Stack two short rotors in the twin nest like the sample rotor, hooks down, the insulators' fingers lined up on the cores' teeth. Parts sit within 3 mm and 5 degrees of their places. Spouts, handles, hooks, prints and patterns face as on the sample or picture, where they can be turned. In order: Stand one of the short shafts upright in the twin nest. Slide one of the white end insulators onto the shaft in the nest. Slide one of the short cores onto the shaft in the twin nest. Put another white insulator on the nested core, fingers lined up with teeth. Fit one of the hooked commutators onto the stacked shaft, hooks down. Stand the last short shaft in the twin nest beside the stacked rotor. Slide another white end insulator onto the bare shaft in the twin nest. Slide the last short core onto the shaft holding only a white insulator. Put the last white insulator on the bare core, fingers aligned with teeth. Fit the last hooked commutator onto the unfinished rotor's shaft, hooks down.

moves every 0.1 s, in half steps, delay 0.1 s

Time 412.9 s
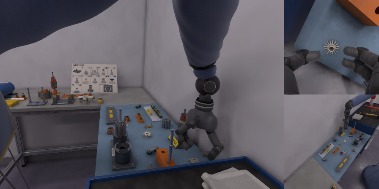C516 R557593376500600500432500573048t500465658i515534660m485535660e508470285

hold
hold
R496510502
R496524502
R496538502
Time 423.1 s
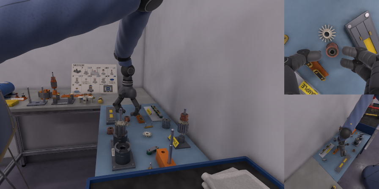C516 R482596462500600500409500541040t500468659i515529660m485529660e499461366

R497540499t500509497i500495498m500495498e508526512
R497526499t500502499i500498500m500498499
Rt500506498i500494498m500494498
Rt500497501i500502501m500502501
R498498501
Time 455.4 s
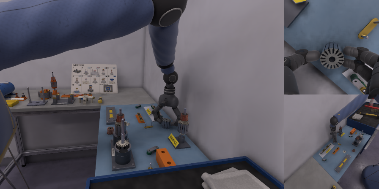C516 R539599447500600500415501553048t500464659i515534660m485534660e508470350

Rm500495500
Ri500495500m500495500
Rt500506497i500496498m500496498
Rt500515493i500489495m500489495
Rt500524488i500482491m500483491
Rt500525487i500481491m500481491
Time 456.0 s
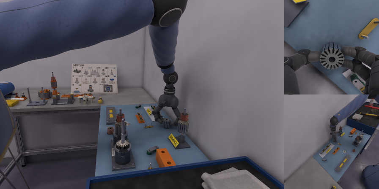C516 R539599447500600500415500553038t500469658i515530660m485530660e508470350

Rt500524488i500480491m500480491
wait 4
R497494499
hold
hold
hold
R496474500e496488500
R492452493500498500500e491472491
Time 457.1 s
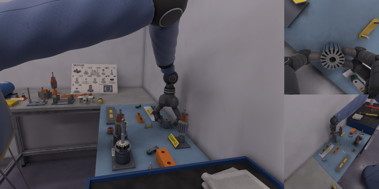C516 R539598447500600500415500553038t500469658i515530660m485530660e508469349

R475432472500494500500e491458464
R459426449500492500500e493454441
R449422434500492500500e491450424
R445426429500492500500e490452420
R442430428498492501500e488456421
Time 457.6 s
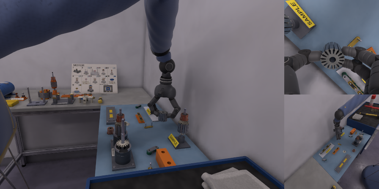C516 R529580433501600501412501547038t500469658i515530660m485530660e505455332

R442432428499492503500e485458420
R441434426499492503500e483460419
R440436425498492501500e480464418
R440438423498492501500e477468418
R440438423499492503500e476472416
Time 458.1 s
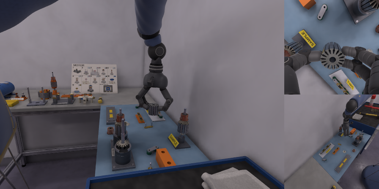C516 R514564414501600501409501541038t500469658i515530660m485530660e500444309

R439440421499492503500e474472415
R436442420498490501500e472476416
R436446420498490501500e469480415
R436452420498492501500e469486415
R440462425497492504500e472492420
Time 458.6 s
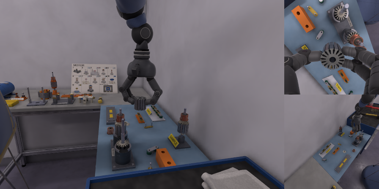C516 R498550392501600501406501533038t500469658i515530660m485530660e491437286

R447472433497494504500e476500429
R457486450e482504446
R471496468498498501500
R484498486
R494496496
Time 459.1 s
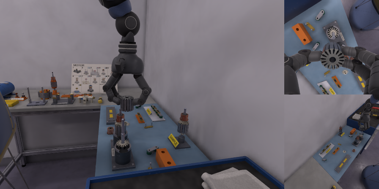C516 R489548380500600501405500530038t500469658i515530660m485530660e487437274

hold
hold
hold
hold
R492498488
R487504478
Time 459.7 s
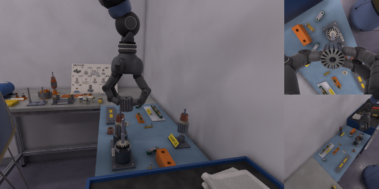C516 R488548379500600500405500530038t500469658i515530660m485530660e487438273

R486508476500502500500
R488510479
R491514487t500524489m500479490
R494516492
R496516497
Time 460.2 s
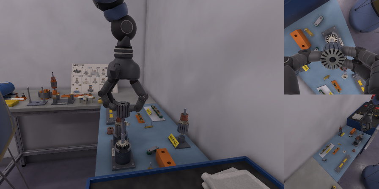C516 R486552374500600500405500531038t500470658i515530660m485530660e487441268

R497514499
R498518501e508510498
R496526502e509512500
R496534502e514520502
R496542500e519526502
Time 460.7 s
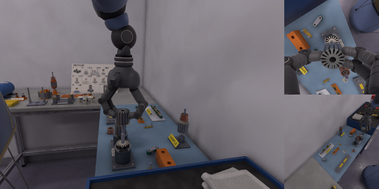C516 R486560374500600500405500531038t500470658i515530660m485530660e490444270

R497544499e519528502
R498542501e519528502
R496536502e517526503
R496526502e512520501
R496514500e507514496
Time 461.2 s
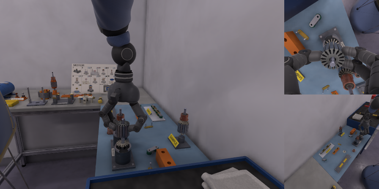C516 R486571374500600500405500531038t500470658i515530660m485530660e494449273

Re502508495
hold
hold
R499508503
R501522502
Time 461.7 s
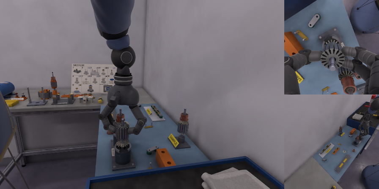C516 R486573374500600500405500531038t500470658i515530660m485530660e495450273

R500536500
R498542501e517526503
R496538500e513522505
R496530500e513520503
R497518499e508516498
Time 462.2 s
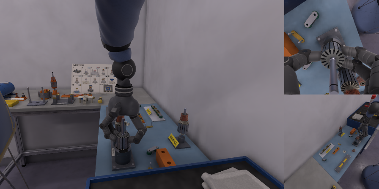C516 R487583374500600500405500531038t500470658i515530660m485530660e499455275

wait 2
Rt500519492i500484494m500484494
R498502501t500507497i500494498m500494498
R498500501t500499500i500501500m500501500
R498494501t500498500i500502500m500502500
R496478500t500496500i500503500m500503500
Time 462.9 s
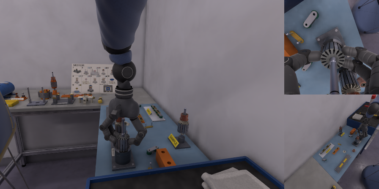C516 R487583374500600500405500531042t500468658i515532660m485532660e499455275

R496458500t500497500
R496426500i500502500m500502500e472466476
R496402500e463454474
R497392504500502500500t500499500e461454475
R496402511500506500500e467458487
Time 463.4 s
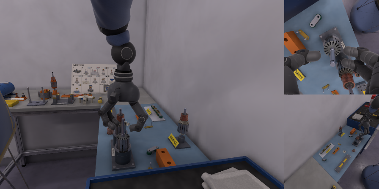C516 R486563374500600501405500531047t500465658i515534660m485534660e491446270

R496432538498514501500
R492460569498520501500
R491486596498526501500
R490502610500530500500e524486607
R490514610500532500500e524494608
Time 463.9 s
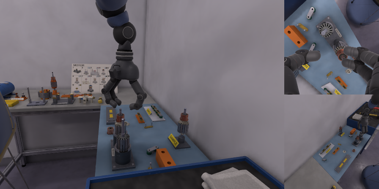C516 R485554393500600500413500549048t500464658i515535660m485534660e492438289

R489520608502532499500e524504608
R489526608502532499500e524514607
R490532605502532499500e522520607
R489540604502530499500e522528603
R490546603502530499500e521534601
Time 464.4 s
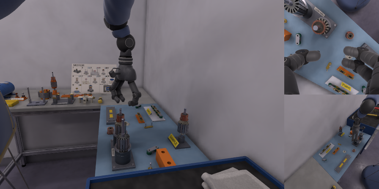C516 R483562421500600499431501572048t500464658i515535660m485534660e497440320

R491552598502532499500e519542598
R491558594504532498500e518548596
R491570587504532498500e518556591
R493578577502532499500e518562582
R493580559502530499500e519566566
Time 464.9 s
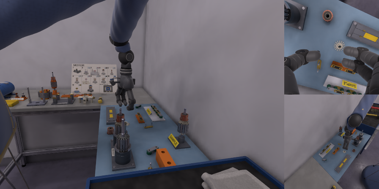C516 R482579445500600499455501589048t500464658i515535660m485534660e501452347

R495578540502524499500e519562548
R496562520504514498500e516548528
R497542508
R498518501502502499500
hold
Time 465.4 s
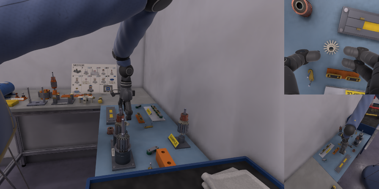C516 R481594451500600500466500594048t500464658i515535660m485534660e504462355

R498498501
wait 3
R497500499
R499500498
hold
R498498501
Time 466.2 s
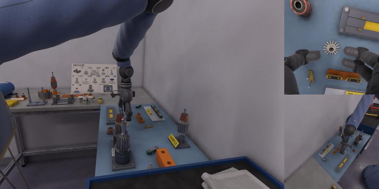C516 R481594451500600500466500594048t500464658i515535660m485534660e504462354

hold
hold
R496510502
R496522500
R496536500
R497542499
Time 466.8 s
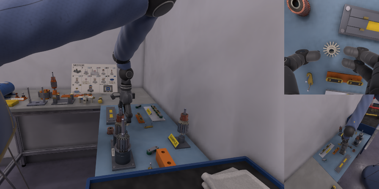C516 R481598451500600500466500594048t500464658i515535660m485534660e505465356

R497536499e506524508
R498522501
R496508502
hold
hold
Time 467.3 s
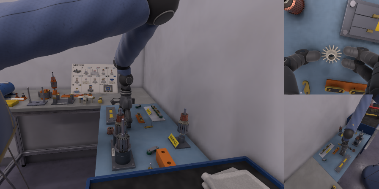C516 R481604451500600500466500594047t500464658i515534660m485534660e506468357

hold
Rt500504500i500495500m500496500
hold
Rm500495500
Rt500505501i500496501m500496501
Ri500496501m500496501
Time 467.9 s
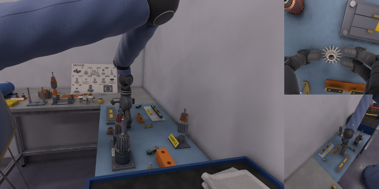C516 R481604451500600500466500594038t500469658i515529660m485529660e506469357

Rt500504500i500496500m500496500
Rt500500499i500499499m500499499
Rt500503498i500497499m500497499
Rt500505497i500496498m500496498
hold
Rt500507497i500495498m500494498
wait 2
R499480498500498500500
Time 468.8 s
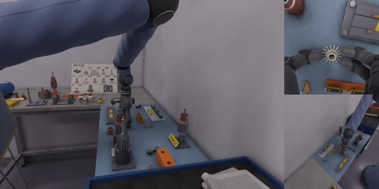C516 R481604451500600500466500594037t500469658i515528660m485529660e506468357

R499458494500496500500
R501430479500486500500
R500414464500478500500e489440450
R502408450500474500500e485434438
R503412443497472499500e486440431
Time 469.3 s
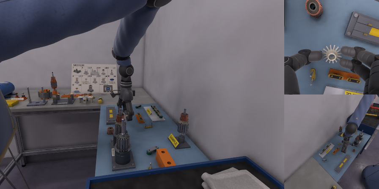C516 R482587444500600501453499588037t500469659i515528660m485529660e503456346

R504418436498472501500e486448422
R507420432498472501500e484450419
R508424425498472501500e483454412
R506428421497472499500e483458410
R506434417497472499500e483466406
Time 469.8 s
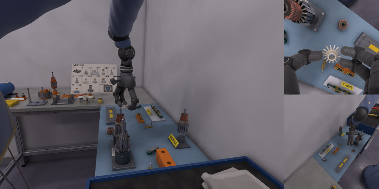C516 R484566425500600501431500573037t500469659i515528660m485529660e498442322

R507440414498472501500e481472402
R509450411498472501500e481480398
R509458406498472501500e479486399
R509468402497474499500e480496396
R509478400497474499500e480504396
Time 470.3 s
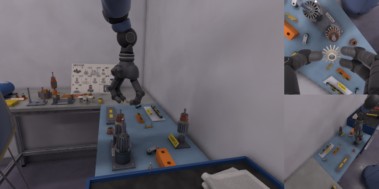C516 R487554400500600501415500553037t500469659i515528660m485529660e493436294

R509490409497476499500e483510406
R508496420498478501500e485514420
R505502442
R502502463497496499500
R501502484
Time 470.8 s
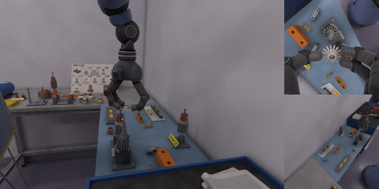C516 R489554381500600501408500539037t500469659i515528660m485529660e489439275

R498498496
R496498502498500501500
hold
R496498497
R491500487500498500500
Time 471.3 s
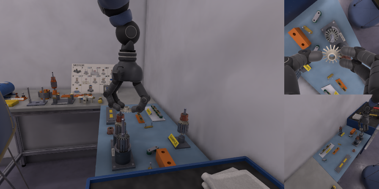C516 R489554380500600500408500539037t500469659i515528660m485529660e489439275

R487502478
R486506476500496500500
R488510479
R491514487499496498500
R494514492
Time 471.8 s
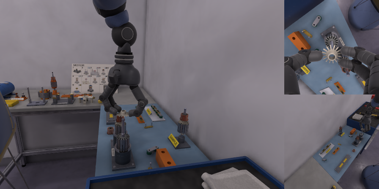C516 R486556375500600500407500536037t500469659i515528660m485529660e489442270

R494514496500498500500
R496516500
R498520501e507510501
R498526501
R496540500
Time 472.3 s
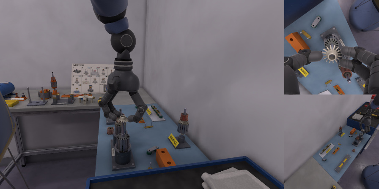C516 R486561374500600500406500535036t500470658i515528660m485528660e490444270

R496556500
R498560501t500503500i500497500m500497500
R498558501e521530510
R496548502
R496536500
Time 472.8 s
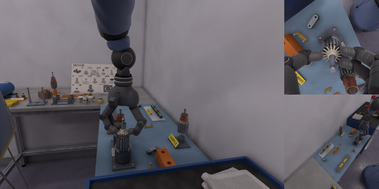C516 R486575374500600500406500535035t500470658i515527659m485527660e495450274

R496520500
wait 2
R497504499t500502500i500499500m500499500
R497502499t500501500i500499500m500499500
R497500499t500498500i500502500m500502500
R498494501t500497500i500503500m500503500
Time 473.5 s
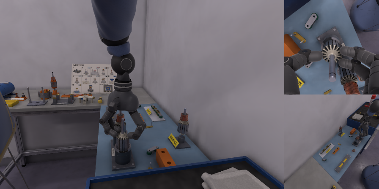C516 R486577374500600500406500535035t500469658i515527659m485527659e496451274

R498478501t500495500i500505500m500505500
R496456502
R496424500i500504500m500504500e471466478
R496402504e463454480
R489410519e470456499
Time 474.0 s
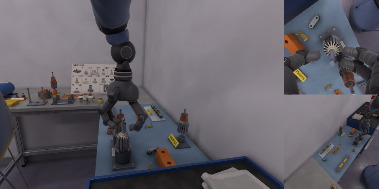C516 R486563374500600501406500535046t500465658i515533659m485533659e490444270

R481434538i500501501m500501501
R469458569
R459474594e508466594
R454492605e513472607
R451506604e515484611
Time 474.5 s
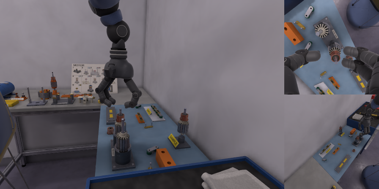C516 R478552393500600500406501535047t500464658i515534660m485534660e490434290

R453524599e518500609
R456538595e522510607
R458556587e526526607
R465572578e530538601
R471588563e533552591
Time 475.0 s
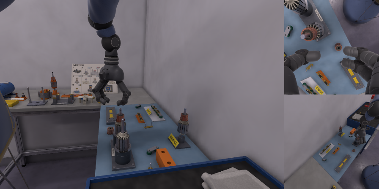C516 R468564417500600499406501535047t500464658i515534660m485534660e494436321

R477598549e534560577
R486598529e532564560
R492588515e530560543
R495566507e525548523
R496544502
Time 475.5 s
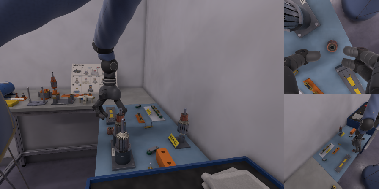C516 R464588425500600500406500535047t500464658i515534660m485534660e501449338

R497520499
hold
hold
R496512502t500503501i500496500m500496500
R499526503t500504501i500495500
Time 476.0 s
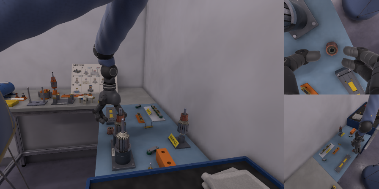C516 R464592425500600500406500535046t500465658i515533660m485534660e503452339

R499542503i500495500m500495500
R498546501t500503499i500499499m500498499
R498538501t500509497i500495498m500494498e511528513
R498524501t500503499i500498499m500498499e506516508
Rt500506498i500494499m500494499
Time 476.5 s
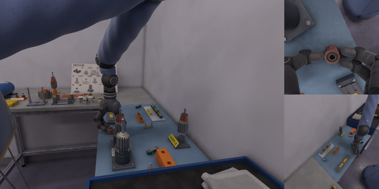C516 R465602425500600500406500535031t500473657i515527659m485527659e505459343

R497502499t500497501i500501501m500502501
hold
hold
Rt500503501i500496501m500496501
Rt500505501
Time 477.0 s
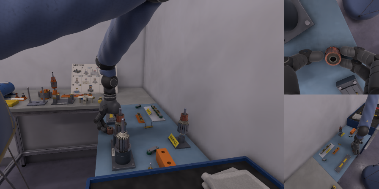C516 R465602425500600500406500535034t500471658i515527660m485528660e505459343

Ri500495500m500495500
Rt500504500i500495500m500495500
Rt500502498i500497498m500496498
Rt500511494i500490495m500489495
Rt500520488i500483491m500483491
Rt500522487i500481490m500481490
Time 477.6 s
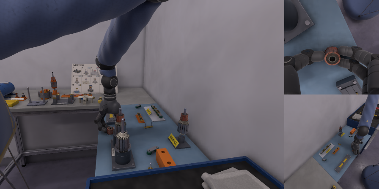C516 R465602425500600500406500535026t500475658i515523660m485523660e505459343

Rt500523487i500479490m500479489
Ri500479489
hold
hold
R498476501
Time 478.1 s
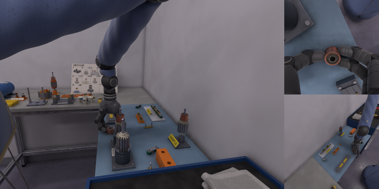C516 R465602425500600500406500535025t500476658i515523660m485523661e505459343

R498452501
R499422498500498500500e482452469
R501400493e474438457
R505390487e472434443
R508390480498498501500e471440436
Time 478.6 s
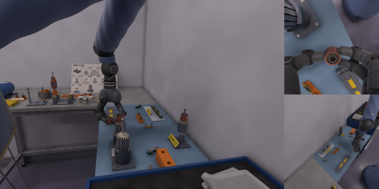C516 R465582424500600501406500534025t500476658i515523661m485523661e500446333

R514394471e473446427
R521398461500498500500e473452418
R525408447e474460410
R532416438497498499500e475468403
R537430426e476480398
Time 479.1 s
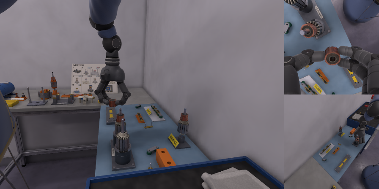C516 R472557412500600501406500533025t500476658i515523661m485523661e492433310

R542446417498498501500e481492393
R547464410498498501500e484504392
R548482407497498499500e489516396
R543502414497498499500e493526410
R537514426e497528426
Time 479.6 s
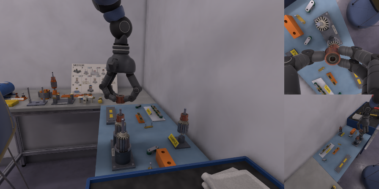C516 R484549388499600501405499531025t500476658i515523661m485523661e488435282

R527518446e499524449
R515514468
R505508487
hold
hold
